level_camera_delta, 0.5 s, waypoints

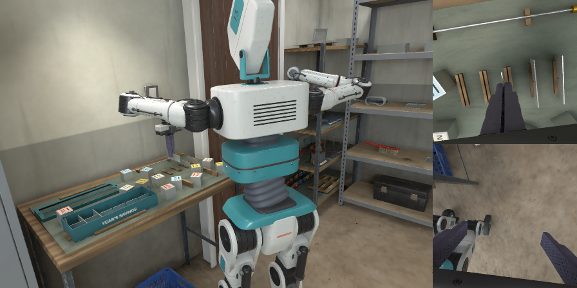R 361 347 1388, 0 100 0, 93 0 37, 128. L -261 469 1393, 0 100 0, 70 0 71, 1. Base. Camera 566, -2 29 96, 100 6 0

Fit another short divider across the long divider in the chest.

R500500500 L431479321500500500499 B500500500
